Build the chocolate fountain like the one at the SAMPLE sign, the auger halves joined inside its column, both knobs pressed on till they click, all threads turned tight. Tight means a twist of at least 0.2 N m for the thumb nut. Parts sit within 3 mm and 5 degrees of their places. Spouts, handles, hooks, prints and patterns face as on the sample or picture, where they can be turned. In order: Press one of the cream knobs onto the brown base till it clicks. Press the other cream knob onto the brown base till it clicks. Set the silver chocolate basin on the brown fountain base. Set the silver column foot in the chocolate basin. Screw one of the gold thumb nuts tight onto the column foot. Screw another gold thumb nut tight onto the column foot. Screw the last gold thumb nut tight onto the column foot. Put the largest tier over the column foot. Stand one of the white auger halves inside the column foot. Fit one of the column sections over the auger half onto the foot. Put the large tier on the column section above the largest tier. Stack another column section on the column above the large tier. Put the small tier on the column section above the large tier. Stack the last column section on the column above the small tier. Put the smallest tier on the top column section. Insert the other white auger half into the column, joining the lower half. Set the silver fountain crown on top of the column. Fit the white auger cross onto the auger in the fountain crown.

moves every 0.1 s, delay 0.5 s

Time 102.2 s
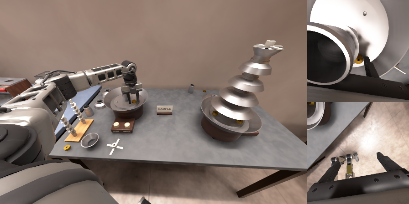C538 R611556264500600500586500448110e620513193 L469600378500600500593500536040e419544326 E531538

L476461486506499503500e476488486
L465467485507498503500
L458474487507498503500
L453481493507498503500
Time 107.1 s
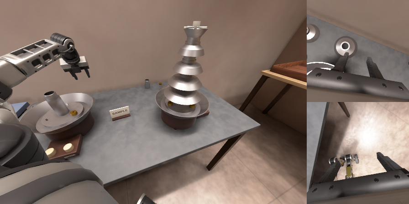C538 R611556263500600500586500448110e620514192 L393566395478588541588500547055e393532303 E531538

B526498431
B524498437
B522499443
B519499450
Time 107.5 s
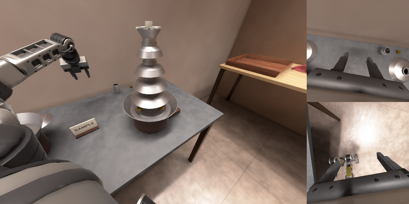C538 R611556263500600500586500448110e620513195 L393566395478588541588500547055e390532299 E531538

R499500501 L499500500 B516499458
B513500467
L499500499 B510500476
B506500485
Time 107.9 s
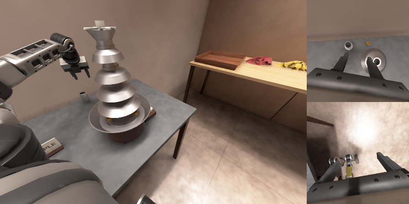C538 R611556263500600500586500449110e620513192 L393566395478588541588501547055e393532303 E531538

R500500500 L498500499
hold
L499500499
hold
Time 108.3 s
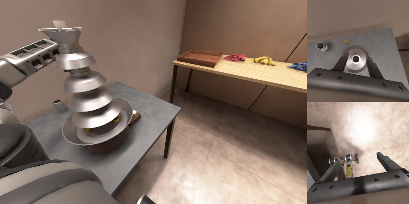C538 R611556264500600500586500449110e620513193 L393566395478588541588501547055e393532303 E531538

hold
hold
L492509502501500501500
L484518504503499501500
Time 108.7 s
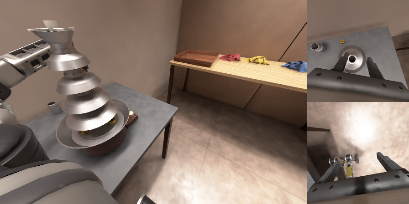C538 R611556264500600500586500449110e620513193 L392566395478588542588500547055e393532303 E531538

L476527505504499502500
L471531505505499502500
L468533506505499502500
L467532505505499503500
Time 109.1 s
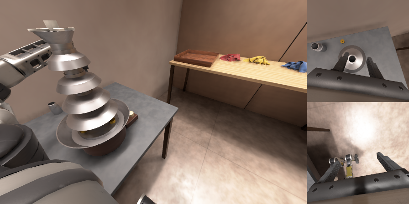C538 R611556264500600500586500449110e620513193 L390568396477588542588501547055e392532302 E531538

L466531505505498503500
L466531505506498503500
L471533506505499503500
L476534507504499503500
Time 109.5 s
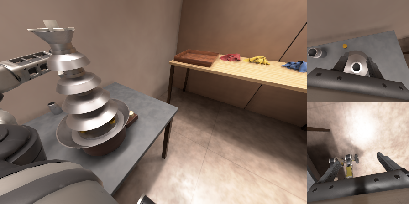C538 R611556264500600500586500449110e620513193 L379580398474584547588500548055e390532300 E531538

L484529508503499502500
L490522507502500501500
L496512503
hold
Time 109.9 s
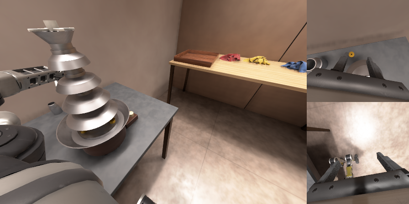C538 R611556264500600500586500448110e620513193 L363597401469578554586500550055e392534302 E531538

hold
hold
L500509501
L500517500500499500500
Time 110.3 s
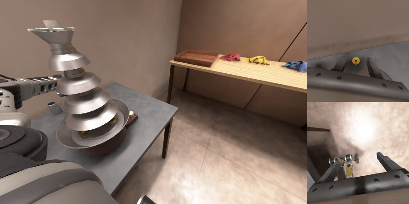C538 R611556264500600500586500448110e620513193 L360605403468577555586500550055e396539306 E531538

L501519500
L500515500
L500512500
L500510500
L500506500
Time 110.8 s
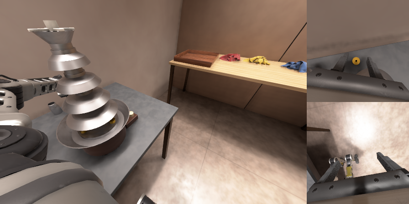C538 R611556264500600500586500449110e620513193 L360607403467577555586500551055e397540308 E531538

hold
hold
L500499500500500500460
L500499500500500500460
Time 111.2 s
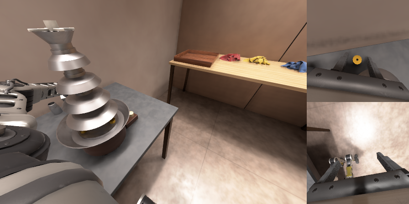C538 R611556264500600500586500449110e620513193 L360614403467577555586500551055e399543310 E531538

L500500500501500500460
L500500500500500500474
hold
hold
hold
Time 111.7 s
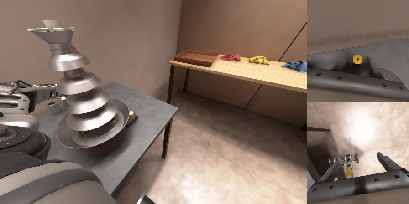C538 R611556264500600500586500448110e620513193 L360615403467577555586500551040e399543310 E531538

hold
hold
L501489500
L502477500500501500500
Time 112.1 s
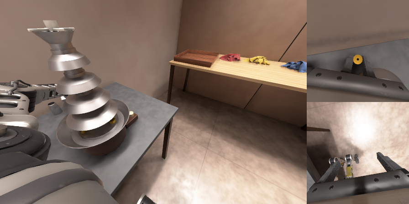C538 R611556264500600500586500448110e620513193 L360615403467577555586500551026e399543310 E531538

L506465499500502500500
L513459498500504500500
L523460496500507500500
L533463495500509500500
L538465495500509500500
L539465495500509499500
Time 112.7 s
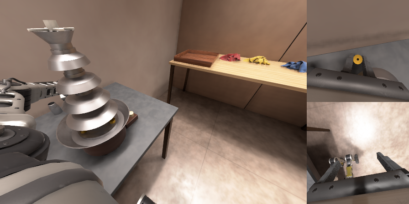C538 R611556264500600500586500448110e620513193 L360608403467577555586500550026e395539306 E531538

L538465495500509499500
L535465495500509500500e495497491
L527470496500507500500e497501495
L519477498500505500500
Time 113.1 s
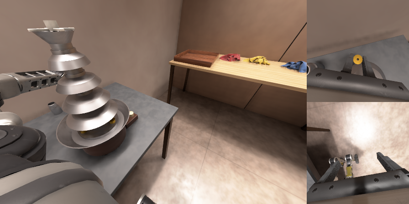C538 R611556264500600500586500448110e620513193 L372590401473576559591501541026e389531297 E531538

L510488499
hold
hold
hold
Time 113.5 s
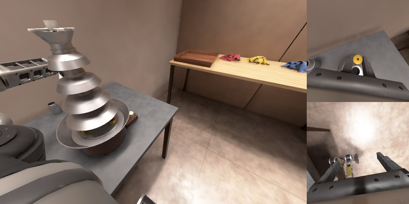C538 R611556264500600500586500448110e620513193 L388574399481576562596500528026e387529293 E531538

hold
B499500501
B495500506
B487500515
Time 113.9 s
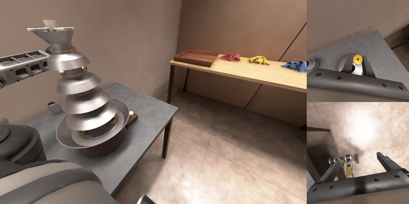C538 R611556264500600500586500449110e620513193 L391570398483576562597500525026e387529293 E531538

B477499527
R499499500 L498499498 B467499538
B458498547
L499500499 B451498555
B446497563
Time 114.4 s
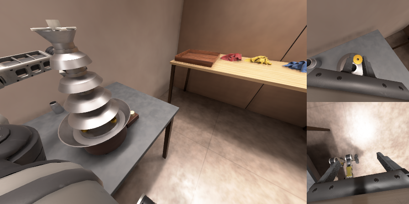C538 R611556264500600500586500449110e620513192 L391570398483576562597501526026e388529295 E531538

R499500500 L499499499 B441496569
L499499499 B437496573
B435496575
B434495576
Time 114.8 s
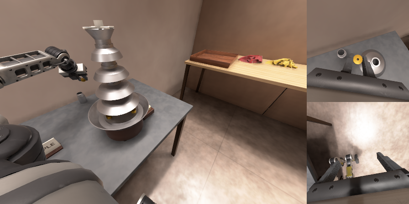C538 R611556264500600500586500449110e620513193 L391570398483576562597501525026e387529293 E531538

B435495576
B437495574
B440496570
B445497564
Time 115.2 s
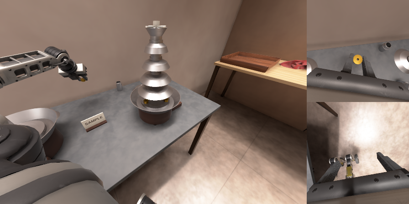C538 R611556264500600500586500448110e621513193 L391570398483576562597500525026e391529299 E531538

B451497557
B458498549
B466499540
R501500500 L501500501 B475499530
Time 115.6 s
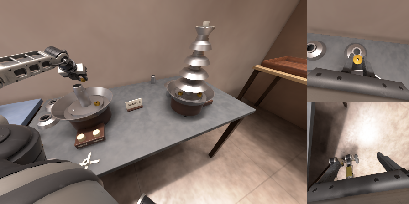C538 R611556264500600500586500448110e621513193 L391570398484576563597500525026e390529298 E531538

L502501501 B484499519
L503500501
R501501500
R501501500
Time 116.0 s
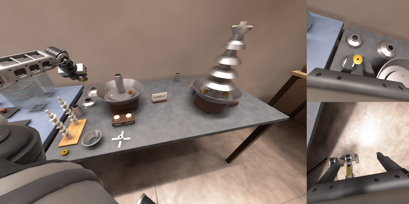C538 R611556264500600500586500448110e620513194 L391570398484576563597500525026e387529293 E531538

hold
hold
L500500501
hold
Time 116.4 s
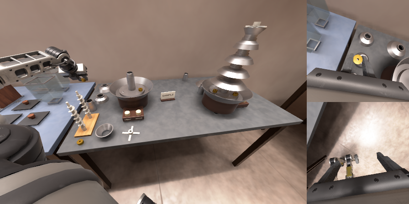C538 R611556264500600500586500448110e620513193 L392570398483576562597500525026e387529293 E531538

hold
L512501498500503500500
L525502496500506500500
L536502495500509500500
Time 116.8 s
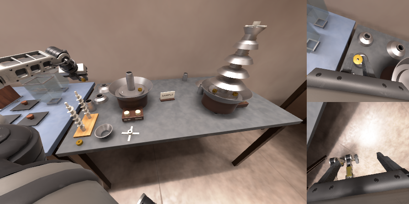C538 R611556264500600500586500449110e620513193 L392570398483576562597500525026e387529293 E531538

L544501494500511500500
L548499494499512500500
L548498494499512500500
L547496493500511499500
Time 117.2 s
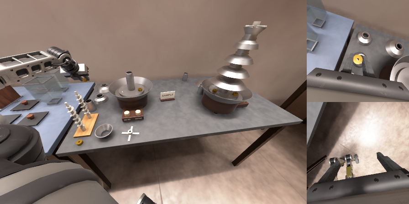C538 R611556264500600500586500448110e620513193 L397571397486576563598501521026e387529293 E531538

L547495493500511499500
L548494493500511500500
L547495493500511500500
L545501493500511500500
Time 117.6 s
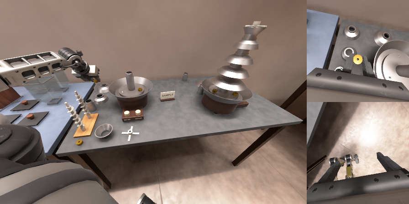C538 R611556264500600500586500448110e620513193 L420570394498577564600501502026e388530295 E531538

L541509494499511500500
L527516496499509500500
L513519498500506500500
L505512499
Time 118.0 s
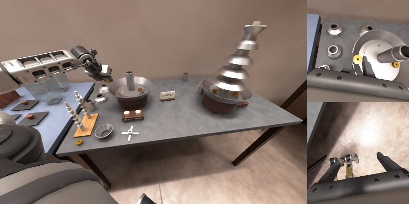C538 R611556264500600500586500449110e620513193 L441568391509577564599500485026e390531299 E531538

hold
hold
L499500500
L499502500
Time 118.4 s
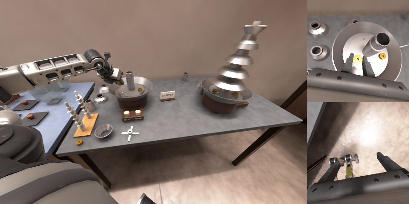C538 R611556264500600500586500449110e620513193 L451574390516577562597501474026e393533303 E531538

L499510500
L500517500
L500517500
L500514500
L500510500
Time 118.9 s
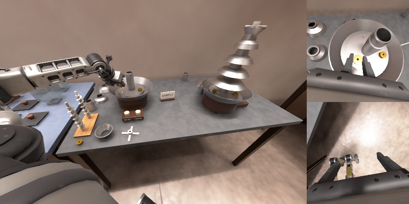C538 R611556264500600500586500449110e620513193 L451575390517577562596501473026e393533303 E531538

L500508500
L500505500
L499503500500500500500
hold
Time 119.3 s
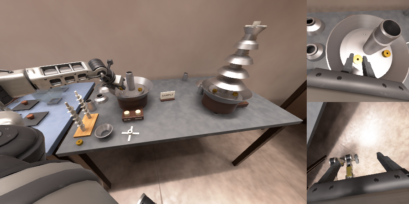C538 R611556264500600500586500448110e620513193 L451582390516577562596501474026e393534303 E531538

hold
L500503500500507500500
L500503500500514500500
L500502500499516501500
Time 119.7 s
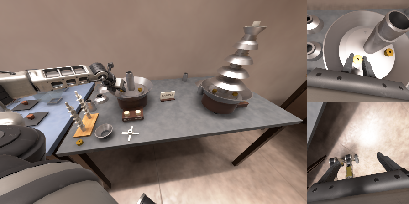C538 R611556264500600500586500448110e620513193 L451584390517577562596500473026e393534303 E531538

L500502500499516501500
L500502500500516500500
L500502500500516500500
L500502500500517501500
